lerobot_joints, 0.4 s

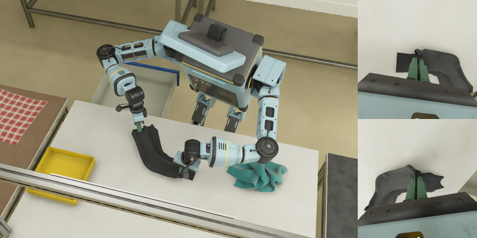R joints 96 60 -77 127 -105 82 -68, 432 -229 896, 15 14 -98, -70 -68 -21, 3. L joints 101 27 -79 92 81 -84 72, 534 74 892, 3 -20 -98, 15 -97 20, 4. Torso joints 415. Base. Camera 1327 488 2446, -54 -29 -79, -50 87 1
{"right_j1.pos": 96.3, "right_j2.pos": 59.7, "right_j3.pos": -76.5, "right_j4.pos": 126.6, "right_j5.pos": -104.6, "right_j6.pos": 82.0, "right_j7.pos": -68.2, "right_grip.pos": 3, "left_j1.pos": 101.5, "left_j2.pos": 26.8, "left_j3.pos": -78.7, "left_j4.pos": 91.7, "left_j5.pos": 81.1, "left_j6.pos": -83.9, "left_j7.pos": 71.7, "left_grip.pos": 3, "t1.pos": 414.6, "forward.pos": 0.0, "left.pos": 0.0, "turn_left.pos": 0.0}

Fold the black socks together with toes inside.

{"right_j1.pos": 93.7, "right_j2.pos": 59.2, "right_j3.pos": -78.4, "right_j4.pos": 130.5, "right_j5.pos": -108.1, "right_j6.pos": 82.5, "right_j7.pos": -63.7, "right_grip.pos": 5, "left_j1.pos": 98.1, "left_j2.pos": 31.0, "left_j3.pos": -79.4, "left_j4.pos": 99.5, "left_j5.pos": 78.6, "left_j6.pos": -81.9, "left_j7.pos": 74.7, "left_grip.pos": 5, "t1.pos": 414.6, "forward.pos": -0.2, "left.pos": 0.0, "turn_left.pos": 0.0}
